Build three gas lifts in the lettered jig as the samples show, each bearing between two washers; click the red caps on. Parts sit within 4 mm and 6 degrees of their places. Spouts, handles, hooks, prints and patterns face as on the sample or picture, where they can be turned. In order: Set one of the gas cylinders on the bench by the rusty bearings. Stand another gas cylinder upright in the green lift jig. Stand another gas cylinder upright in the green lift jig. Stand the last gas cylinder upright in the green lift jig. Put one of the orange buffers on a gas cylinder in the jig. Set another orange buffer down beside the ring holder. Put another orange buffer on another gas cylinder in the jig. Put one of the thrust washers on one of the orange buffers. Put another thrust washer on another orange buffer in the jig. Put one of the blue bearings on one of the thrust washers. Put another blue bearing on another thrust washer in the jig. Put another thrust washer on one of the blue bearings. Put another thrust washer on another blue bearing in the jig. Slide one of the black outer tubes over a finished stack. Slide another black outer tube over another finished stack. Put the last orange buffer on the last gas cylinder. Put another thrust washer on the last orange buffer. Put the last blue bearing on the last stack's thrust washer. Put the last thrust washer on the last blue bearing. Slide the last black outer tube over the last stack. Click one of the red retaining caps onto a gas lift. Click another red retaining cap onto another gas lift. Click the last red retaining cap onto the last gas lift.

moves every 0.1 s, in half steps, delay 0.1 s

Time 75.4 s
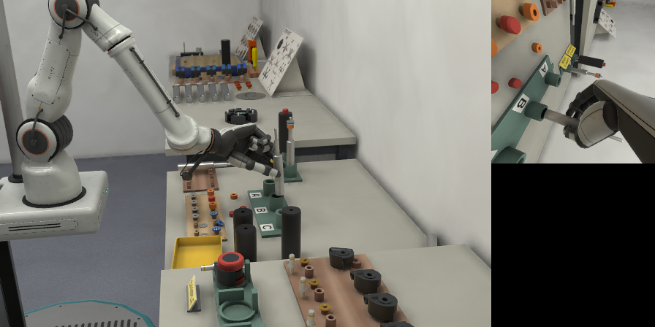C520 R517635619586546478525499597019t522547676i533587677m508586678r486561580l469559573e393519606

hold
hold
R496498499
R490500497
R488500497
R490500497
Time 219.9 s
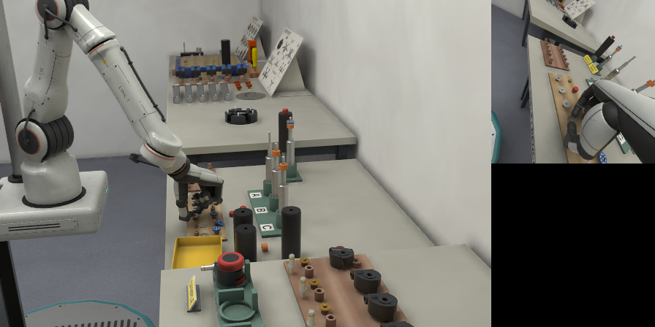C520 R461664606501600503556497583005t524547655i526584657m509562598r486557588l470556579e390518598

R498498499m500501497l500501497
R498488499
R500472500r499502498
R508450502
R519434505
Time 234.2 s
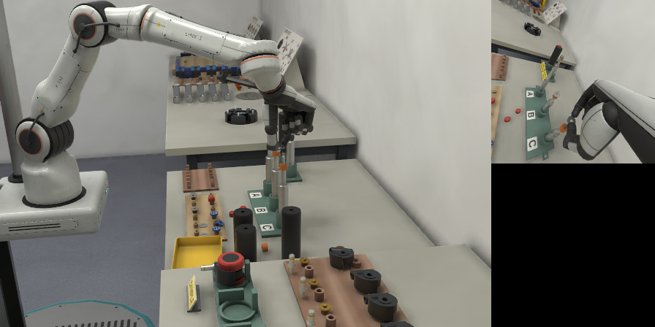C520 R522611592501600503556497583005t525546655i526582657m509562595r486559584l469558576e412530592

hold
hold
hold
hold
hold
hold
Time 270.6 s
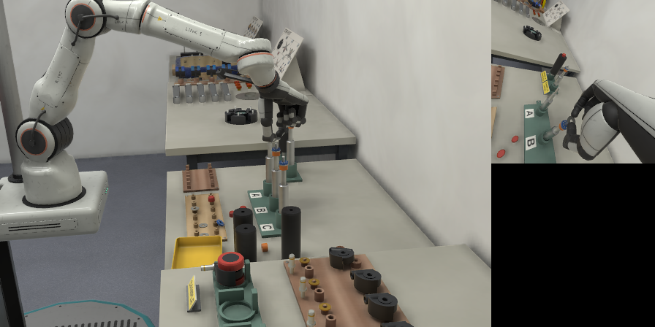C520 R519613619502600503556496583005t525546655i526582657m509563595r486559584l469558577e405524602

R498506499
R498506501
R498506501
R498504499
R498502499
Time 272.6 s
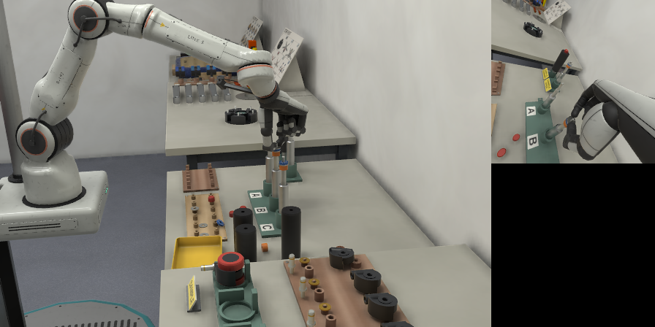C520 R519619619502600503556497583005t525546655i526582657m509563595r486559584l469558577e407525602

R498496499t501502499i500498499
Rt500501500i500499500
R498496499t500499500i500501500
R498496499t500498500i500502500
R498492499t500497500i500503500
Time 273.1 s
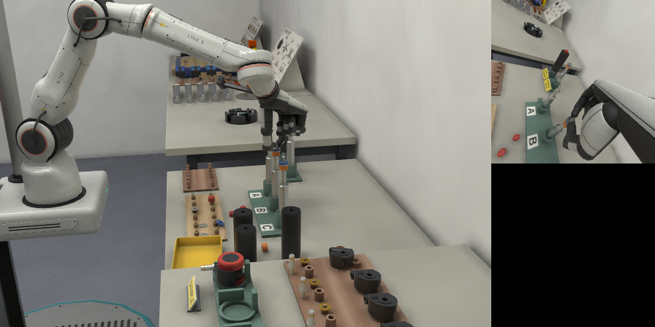C520 R519619619502600503556497583007t525545655i526583657m509563595r486559584l469558577e407525602

R498484499t500497500i500503500
R498464499t500493500i499509500m500499504r500500503l500500502
R492448500t499493500i498510499m500499507r500497504l501498504
R468464497500496500500t499496500m500499508r500497505l501498504
R437496495500492500500m500500506r500498505l501498504
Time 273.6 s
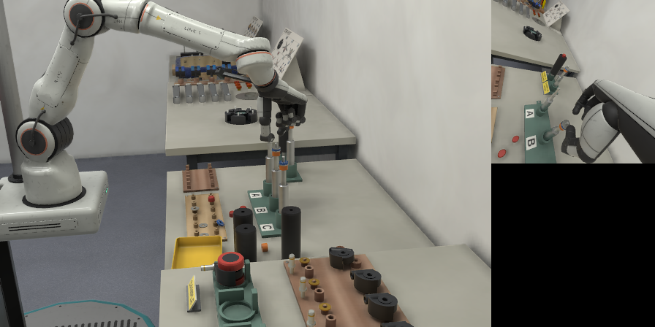C520 R517611619502600503555496583019t524538655i524594657m509562601r486556588l469556580e403523603

R417530493500492500500r500500503l501500502
R408552493500492500500m500500502r500500503l501500503
R407564492499490502500r500501502
R408560493499490502500r500501502l500500502
R405562492499490502500
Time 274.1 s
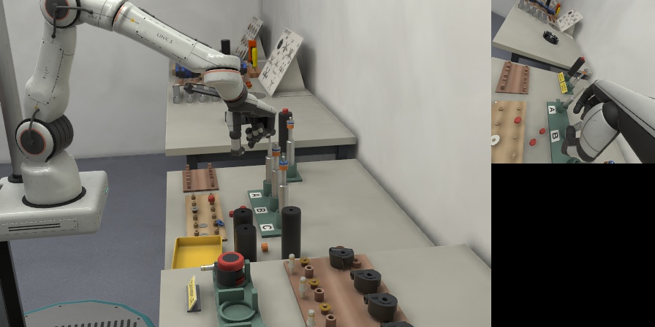C520 R493624617502600503548496588019t524538655i524595657m509561605r486557593l470555584e389517603

R407562492501490502500r500500501
R407562492501490502500
R409560491499492502500
R413562492499492502500
R423560493499492502500
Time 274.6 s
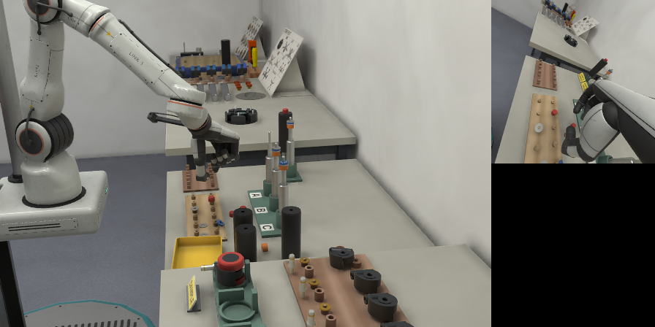C520 R468641615502600504540496591019t524538655i524595657m509561605r486557594l469555584e380515604

R453552497499494502500
R482540499
R496522499
R498506499
hold
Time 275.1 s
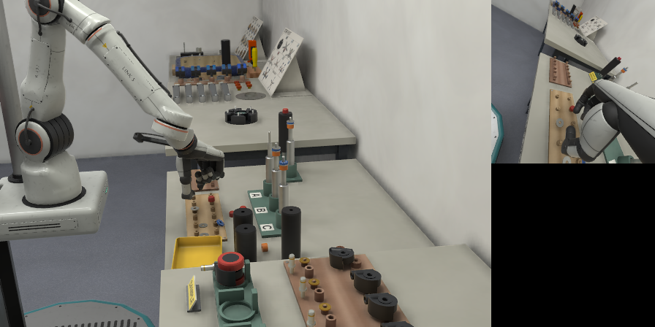C520 R461650615501600503538496592019t524538655i524595657m509561605r486557594l469555584e383516603

hold
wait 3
R496512505
R493528510
R492546512
R493554510
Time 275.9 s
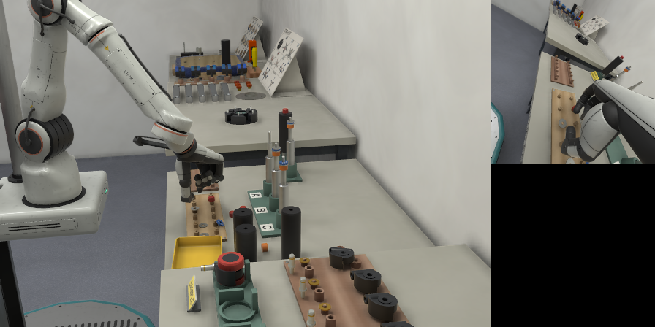C520 R461656617501600503538497592019t524538655i524595657m509561605r486557594l469555584e386517602

R494548507
R497534503
R500516500
hold
hold
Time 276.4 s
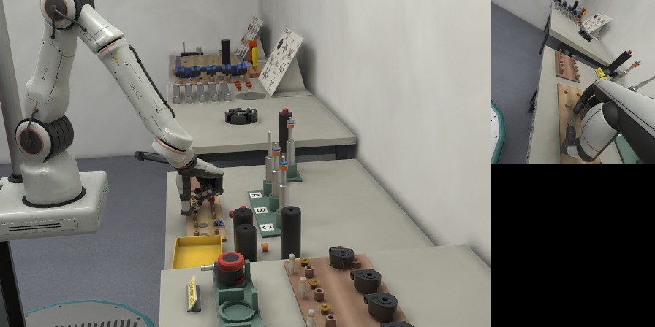C520 R460664618501600503538497592019t524538655i524595657m509561605r486557594l469555584e393519600

R498498499
Rt500503500i500497500
Rt501505500i501495500
Ri501495500
Ri500495500
Ri500495500
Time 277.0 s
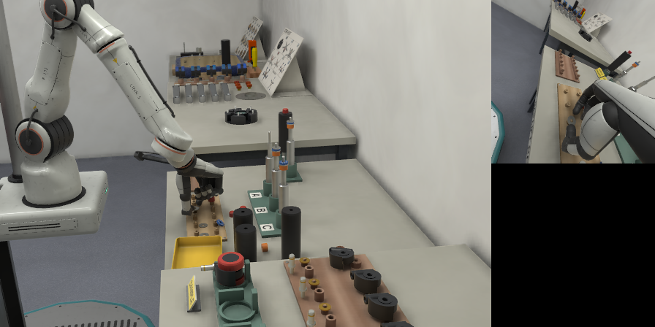C520 R460664618501600503538497592013t525542655i525591657m509561605r486557594l469555584e392519600

Rt500501500i501495500
Rt500502500i501495500
Rt500503500i501495500
Rt500504500i500495500
Rt500504500i500495500
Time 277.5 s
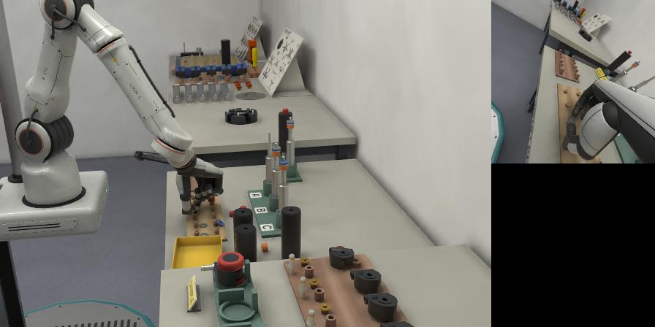C520 R460664618501600503538497592006t525545655i526584657m509561605r486557594l469555584e392519600

Rt500499500i500499500
Rt500501499i500497498m500500499r500501499l501500499
Rt500502498m500500496r500500496l501501496
Rt500504499i500496498m500500495
Rm500500495r500500496l501501496
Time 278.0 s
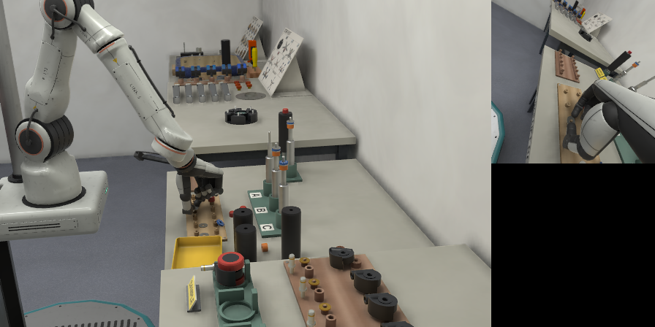C520 R460664618501600503538497592005t525546655i526582657m509562602r486557591l470556582e392519600

Rm500500495r500500496l500501497
Rm500500496r500500496l500501497
R500498500i501496498m500501496r500501496l500501497
R498488499
R500474500
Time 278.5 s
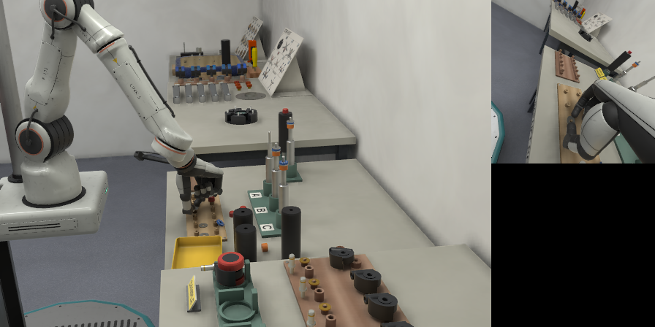C520 R460664618501600503538497592005t525546655i526582657m509562595r486557585l470558577e391518601

R504454499r499502499l500500499
R514438494500502500500
R538434484500504500500
R563436474499506502500
R580438466499508502500
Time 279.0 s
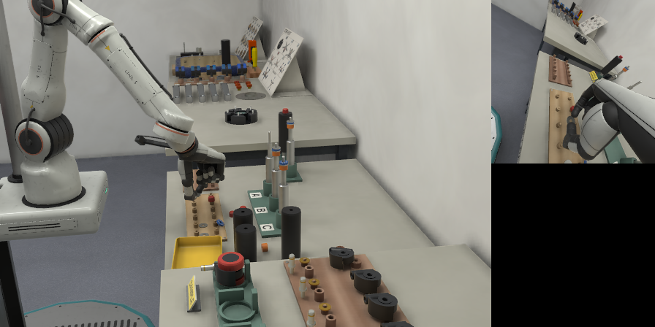C520 R466649615502600503540497592005t525546655i526582657m509563595r486559584l469558576e385516602

R580442466500508500500
R580440466500508500500
R580442468500506500500
R580440468501506498500
R580440466501508498500
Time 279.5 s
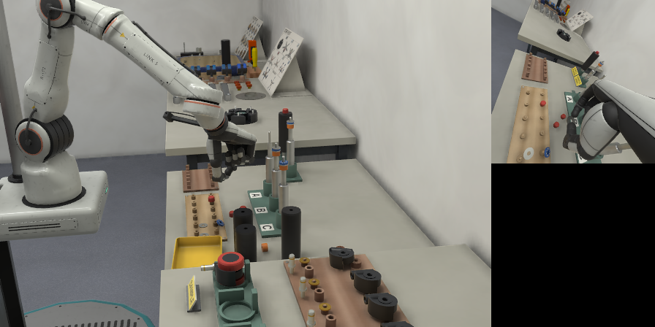C520 R488633606501600503546497589005t525546655i526582657m509563595r486559584l469558576e393519599

R578440468500508500500
R580440468500508500500
R582440467499508498500
R578442468499508498500
R575444469501508498500
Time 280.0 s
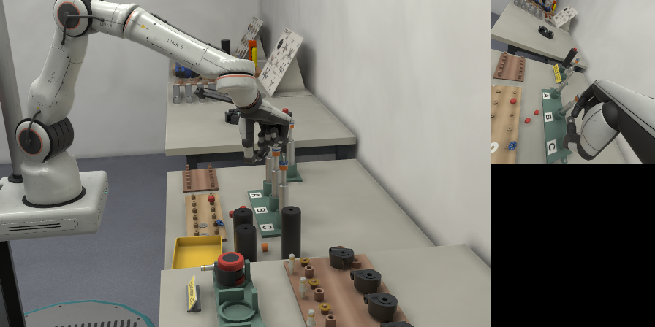C520 R510617597501600503552497585005t525546655i526582657m509563595r486559584l469558576e405525595

R566456473501506498500
R543488481499504498500
R519514491
R502516499
R498506501501502498500
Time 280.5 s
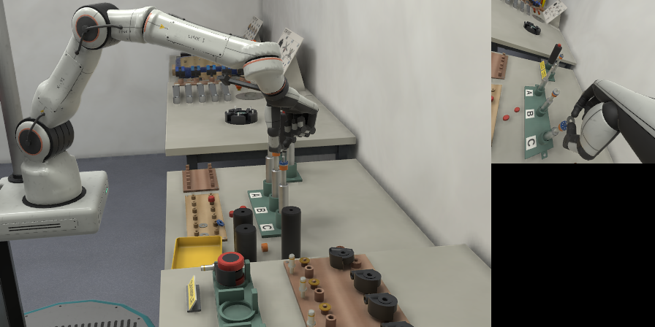C520 R523612592501600503555497583005t525546655i526582657m509563595r486559584l469558576e412530592

hold
R498498499
hold
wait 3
R498500501
R499506502
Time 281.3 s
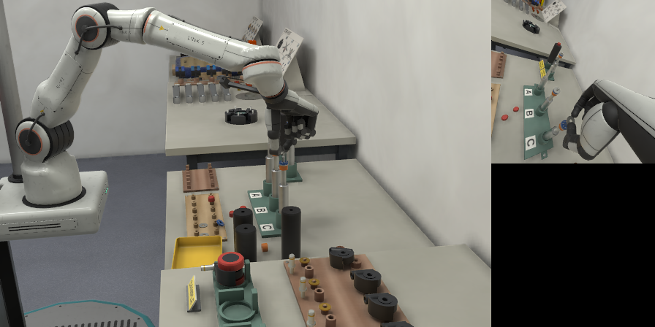C520 R523613592502600503556496583005t525546655i526582657m509563595r486559584l469558576e412530592

R500510500
R500510500
R498508499
hold
R498502499
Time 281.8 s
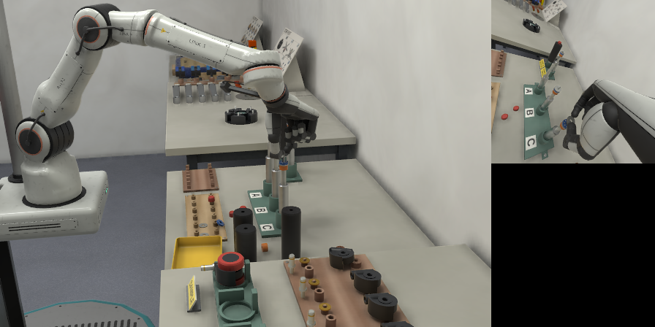C520 R523615592502600503556496583005t525546655i526582657m509563595r486559584l469558576e413530592

R498502499
R498502501
R498502501
R498502499
R498504499
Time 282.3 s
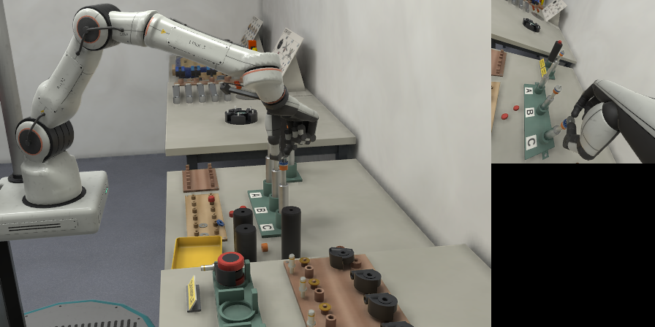C520 R523617592502600503556496583005t525546655i526582657m509563595r486559584l469558576e413530592

R498506499
R498508501
R498508501
R498506499
R498504499
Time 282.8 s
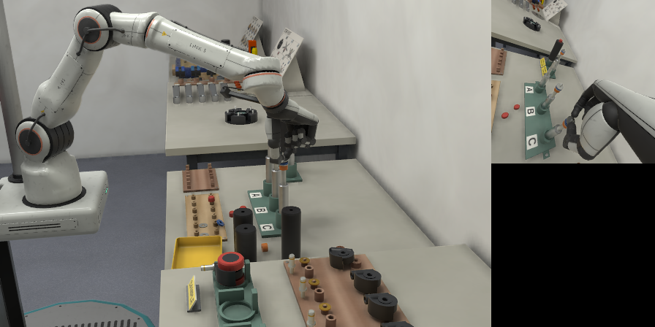C520 R523619592502600503556496583005t525546655i526582657m509563595r486559584l469558576e413531592

R498502499
hold
hold
Ri500497499
Rt500501500i500499500
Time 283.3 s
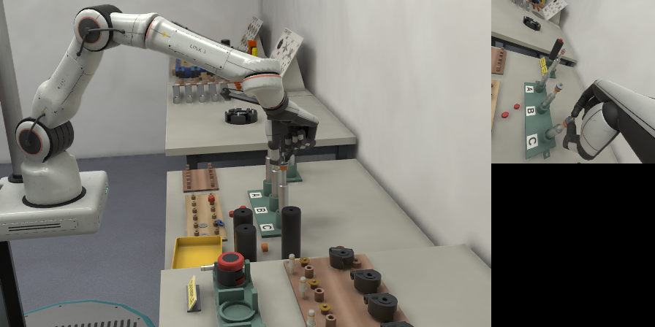C520 R523619592502600503556496583005t525546655i526582657m509563595r486559584l469558576e413531592

R498496501t500499500i500501500
Rt500498500
Rt500497500i500503500
Rt500496500i499506500m500500502r500499502l500499501
Rt500492500i499511499m500499506r500500503l500499502
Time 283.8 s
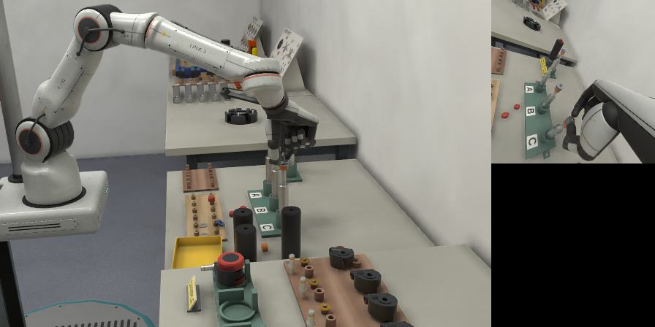C520 R523619592502600503556496583009t524543655i525585657m509563595r486559584l469558576e413531592

Ri499510499m500499508r500500503l500500504
Rt500497500m500500507r500500503l500500504
Rm500500505r500500503l500500504
Rr500500503
Rr500500503l501500502
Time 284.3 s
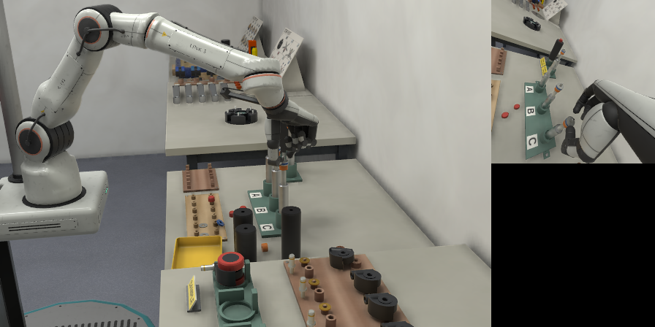C520 R523619592502600503556496583019t524538655i524595656m509562605r486559589l469557582e413531592

Rr500500503l501500502
Rr500499502
R498496499r500499502l501499501
Rl501499501
R498494499r500499501
R498486499
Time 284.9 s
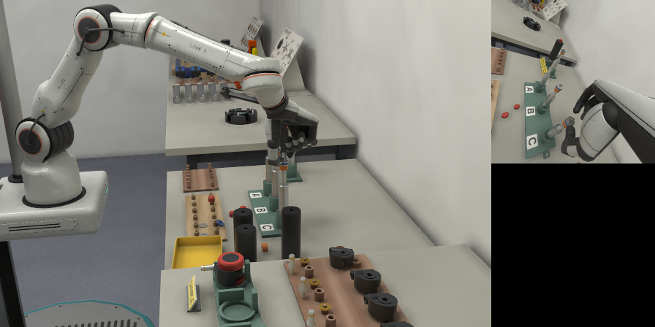C520 R523619592502600503556496583019t524538655i524595656m509561605r486558593l470556584e413531592

R498474499
R498456501
R498446501
R499450502
R500466500
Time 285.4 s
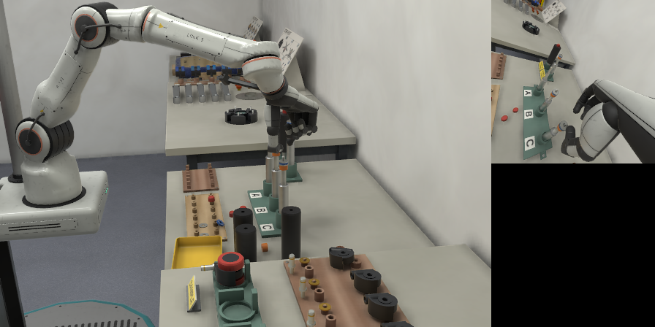C520 R523608592502600503556496583019t524538655i524595656m509561605r486557593l470556584e411529593

R498482499
R498492499
hold
hold
hold
Rt500496505i498506508
